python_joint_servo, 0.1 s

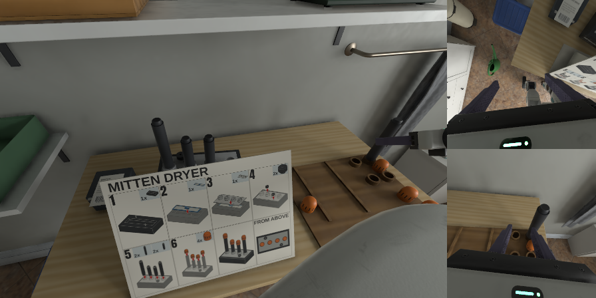R joints 115 133 -106 90 -91 47 -22, 263 -771 165, 68 -31 -67, -42 -91 0, 52. L joints 115 60 -97 117 108 -98 69, 381 260 275, 0 0 -100, 20 -98 0, 128. Torso joints 394. Base. Head -32 42. Camera 141 -44 570, 63 -39 -67, -53 -85 0
right.servo_j([2.008, 2.322, -1.853, 1.579, -1.583, 0.818, -0.377])
right.gripper.move(0.052)
left.servo_j([2.008, 1.050, -1.690, 2.049, 1.884, -1.703, 1.206])
left.gripper.move(0.128)
torso.move(0.394)
base.move(0.000, 0.000, 0.000)
head.move(-0.559, 0.734)

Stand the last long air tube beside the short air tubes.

right.servo_j([2.083, 2.303, -1.875, 1.396, -1.457, 0.819, -0.613])
left.servo_j([2.007, 1.049, -1.691, 2.048, 1.884, -1.703, 1.206])
